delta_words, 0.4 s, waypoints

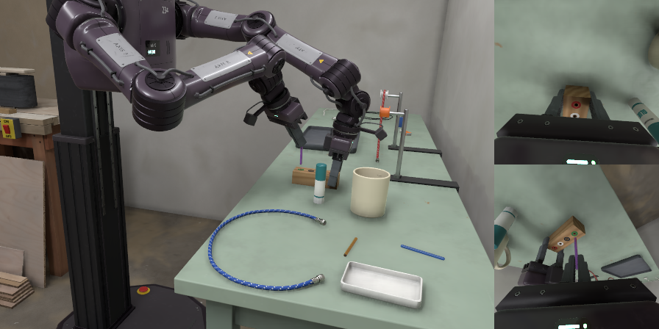R 145 274 1081, 48 82 30, -52 0 85, 5. L 238 369 1054, -13 99 5, -33 0 -94, 45. Base. Camera 391, 1 30 95, 100 -2 0

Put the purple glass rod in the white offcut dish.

R left 43 up 25 near 86 tipnear 19 ccw 17 tipright 9 close 1 L right 0 tipaway 0 close 10 B500500500
